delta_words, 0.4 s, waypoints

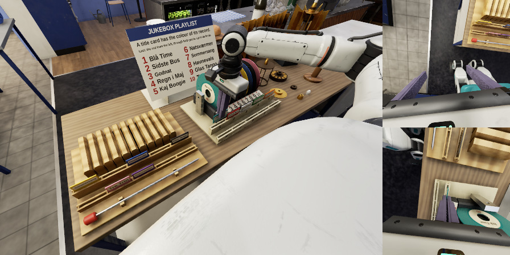R 113 413 434, 0 100 0, -57 0 82, 2. L -343 239 -109, 0 100 0, 68 0 74, 128. Base. Head -41 49. Camera 1301, 0 75 66, 100 0 0

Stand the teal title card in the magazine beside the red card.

R down 14 tipaway 0 close 2 L right 0 B500500500 E500499
